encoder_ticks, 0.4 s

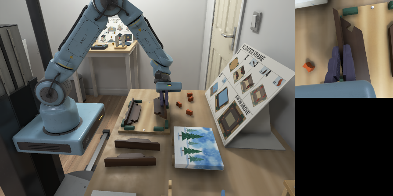R joints -11 33 13 115 -79 77 -55, 504 21 871, 7 -71 -70, -99 -11 0, 7. Torso joints 423. Camera 525 -696 1249, -11 89 -44, 99 11 -3
1927,2422,2191,3353,1150,2927,1417,7,423

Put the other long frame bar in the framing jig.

1941,2439,2177,3337,1168,2940,1429,0,423
